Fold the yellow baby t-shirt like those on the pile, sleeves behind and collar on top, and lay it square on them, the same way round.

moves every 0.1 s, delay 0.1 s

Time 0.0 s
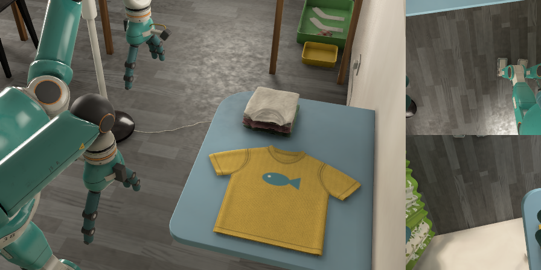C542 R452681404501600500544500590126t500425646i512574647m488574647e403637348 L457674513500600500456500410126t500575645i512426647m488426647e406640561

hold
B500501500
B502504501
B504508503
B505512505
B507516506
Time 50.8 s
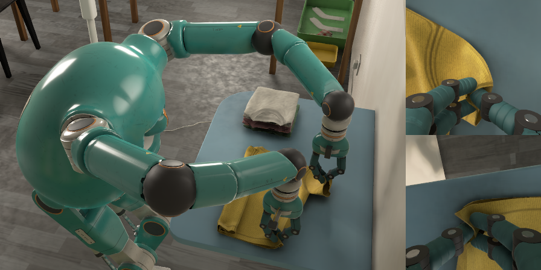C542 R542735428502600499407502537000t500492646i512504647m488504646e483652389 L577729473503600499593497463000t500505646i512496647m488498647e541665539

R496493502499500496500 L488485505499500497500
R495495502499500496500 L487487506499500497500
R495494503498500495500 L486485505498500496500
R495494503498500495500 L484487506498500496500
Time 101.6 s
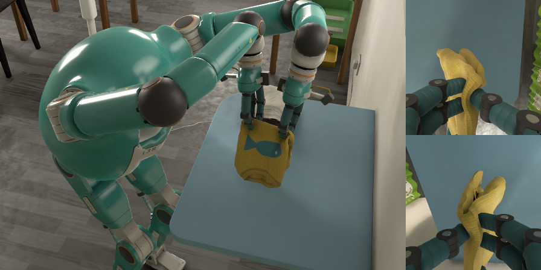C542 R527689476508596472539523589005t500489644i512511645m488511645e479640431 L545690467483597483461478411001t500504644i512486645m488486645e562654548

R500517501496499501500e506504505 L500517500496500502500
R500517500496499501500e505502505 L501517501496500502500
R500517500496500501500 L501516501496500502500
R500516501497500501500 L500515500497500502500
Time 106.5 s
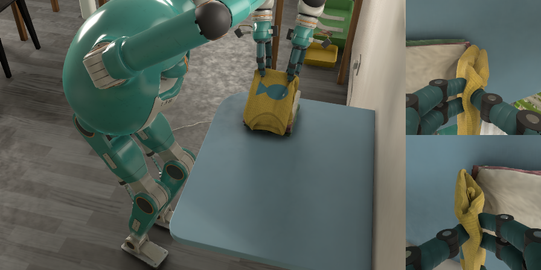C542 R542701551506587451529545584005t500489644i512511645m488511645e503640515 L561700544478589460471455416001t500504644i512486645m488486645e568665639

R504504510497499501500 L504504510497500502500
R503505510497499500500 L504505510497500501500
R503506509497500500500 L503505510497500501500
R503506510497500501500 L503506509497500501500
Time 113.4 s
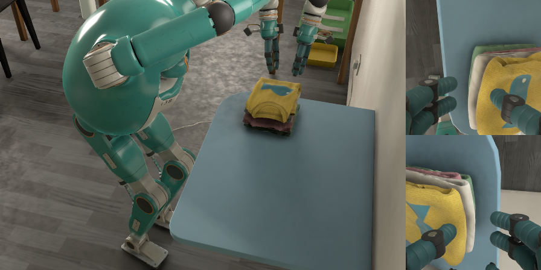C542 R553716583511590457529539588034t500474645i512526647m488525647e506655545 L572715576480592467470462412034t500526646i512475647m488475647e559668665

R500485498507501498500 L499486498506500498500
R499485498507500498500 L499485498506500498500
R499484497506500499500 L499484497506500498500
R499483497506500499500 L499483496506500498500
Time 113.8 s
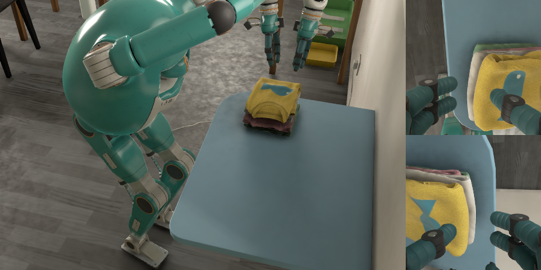C542 R552709583514593466531529591034t500474645i512526647m488525647e506650538 L572709576482595475470471409034t500526646i512475647m488475647e562666659

R499482496506500498500e497486484 L498482496506500498500
R498482494506500498500e496486481 L498481495507500498500
R498482493506500499500e497489482 L498482494506500498500
R499488496504500500500 L499489495504500499500
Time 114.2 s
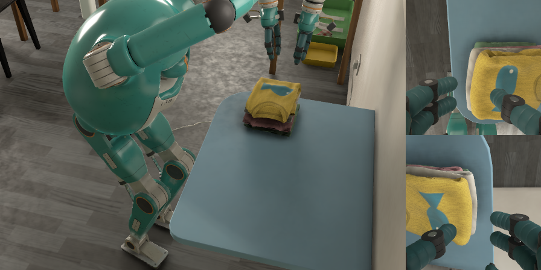C542 R552702581516595473531521593034t500474645i512526647m488525647e506646532 L571702574485597483469479407034t500526646i512475647m488475647e564664654

R500495499
R500500501500500500500 L500500500
hold
hold
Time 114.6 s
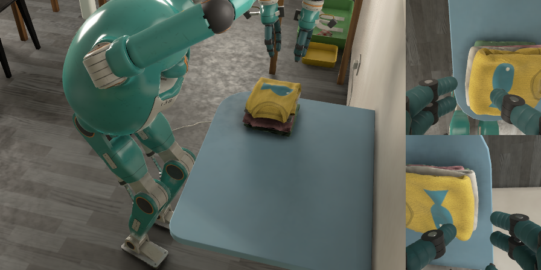C542 R552699580516596477531518593034t500474645i512526647m488525647e505644529 L571699573486598486469483407034t500526646i512475647m488475647e565663651

hold
hold
R500500499 L500500500
L500500499
hold
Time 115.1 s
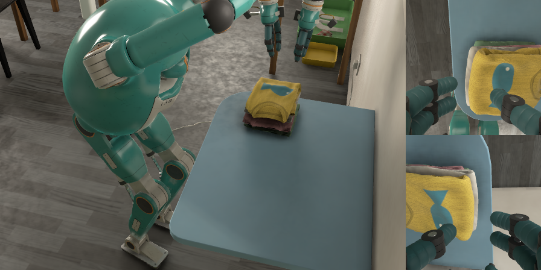C542 R552699580516596477531518593034t500474645i512526647m488525647e505644529 L571699573486598486469482407034t500526646i512475647m488475647e565663650

hold
hold
R492493498502501501500t500492500i500507500m500508500 L500494509501500498500t500507500i500492500m500493500
R484486496503501501500t500484500i500516500m500516500 L501488519502500497500t500516500i500484500m500484500
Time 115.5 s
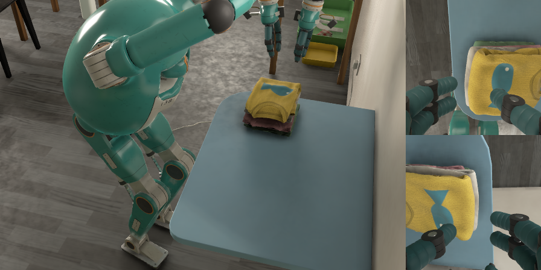C542 R551699580516596477531517593035t500474645i512526647m488525647e505644529 L571699573486598487469483407034t500526646i512475647m488475647e565663650

R480483493504500501500t500477500i500523500m500523500 L500485522502500497500t500523500i500477500m500477500
R480485492504500502500t500475500i500526500m500526500 L499487521502500498500t500526500i500474500m500474500
R482486490504501503500t500473500i500525499m500528499 L498488521502500498500t500526500i500475500m500473500
R483488488503501503500t500474500i500523500m500524500 L497489521503500498500t500527499i500477500m500477500
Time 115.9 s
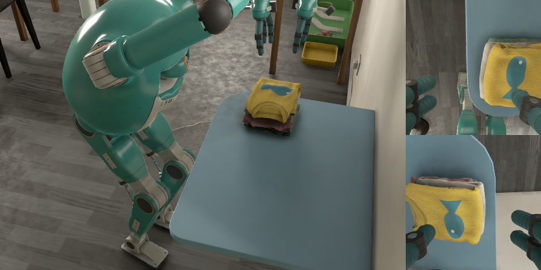C542 R542692576513598483532512594095t500443646i512555648m488556647e503640519 L571693584491599490468487406095t500557646i512445648m488445647e561660658

R482490487503500502500t500483500m500515500e492491478 L496490520503500497500t500518499
R482492486504500502500i500511499m500510499 L495491519t500508500i500488499m500489499
R483493484504501503500t500497499 L494493518502500498500t500503500
R484495483503501503500 L494494518
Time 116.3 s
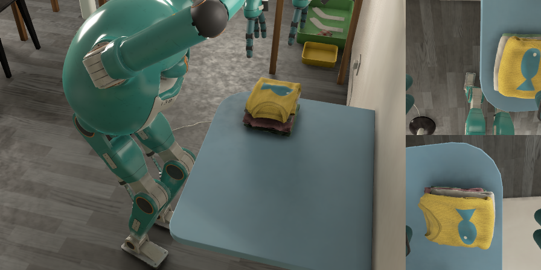C542 R534688570510599488532508594126t500426646i512573647m488573647e499637508 L569689592494600493468491406126t500574646i512427647m488427647e557658663

R483495481502500503500m500501500 L493494518502500499500
R482496479502500503500t500499500 L491494518502500499500
R482496477503500503500 L489495518502500499500
R483496474503500503500e487500470 L488496518502500499500
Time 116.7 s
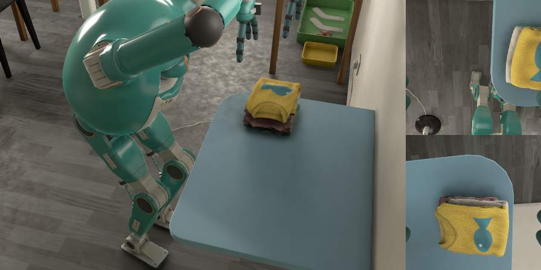C542 R528686563507599491532506595126t500425645i512573647m488574646e497637500 L565687599496600495468494406126t500576646i512426647m488426646e554657668

R483497472503500503500e484500469 L487496518502500498500
R483497471503501502500 L486496518
R482498470503501503500 L485496517502500499500
R483498468502500503500 L484497517502500499500
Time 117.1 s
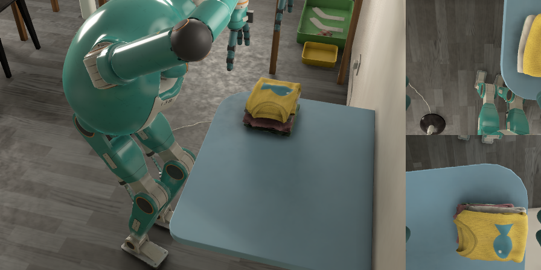C542 R519685549504600497532502595126t500425645i512573647m488574646e489638482 L559685608499600498468497405126t500576646i512426647m488426646e548656676

R483499466502500503500 L483498516502500499500
R484499467502500502500 L483499515502500499500
R490499479502500502500 L489499509
hold
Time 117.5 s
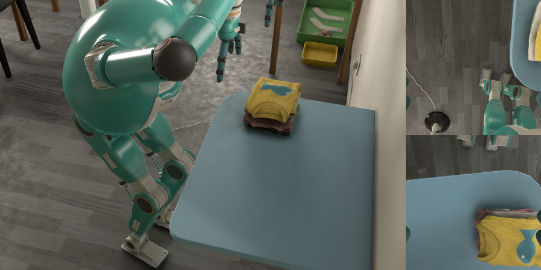C542 R513684536501600500532499595126t500425645i512573647m488574647e480642470 L552684613501600500467500405126t500576646i512426647m488426646e543656681

hold
R500500501499500500500
L500500500
R500500500
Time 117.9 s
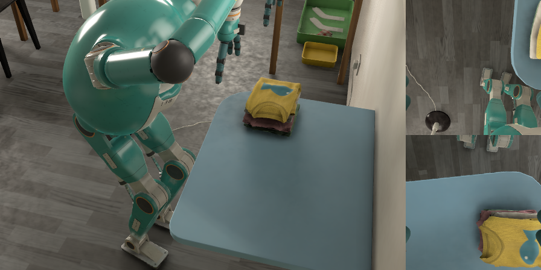C542 R513684536500600500532500595126t500425645i512573647m488574647e480642470 L552684614500600500467500405126t500576646i512426647m488426646e543656681

hold
hold
hold
hold
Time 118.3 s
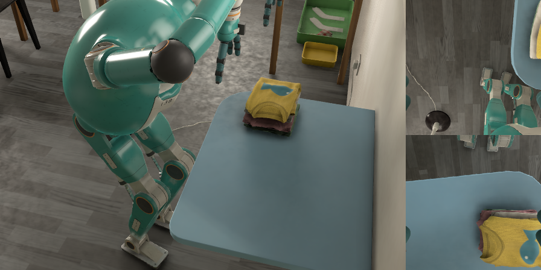C542 R513684536500600500532500595126t500425645i512573647m488574647e481642471 L552684614500600500468500405126t500576646i512426647m488426646e543656681

hold
hold
hold
hold
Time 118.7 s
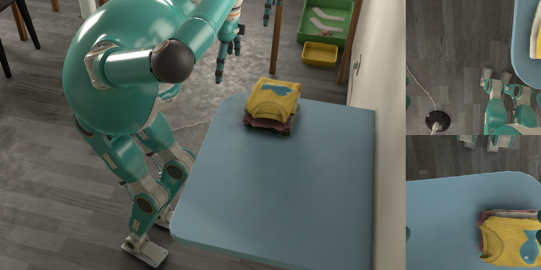C542 R513684536500600500532500595126t500425645i512573647m488574647e481642471 L552684614500600500468500405126t500576646i512426647m488426646e543656681

hold
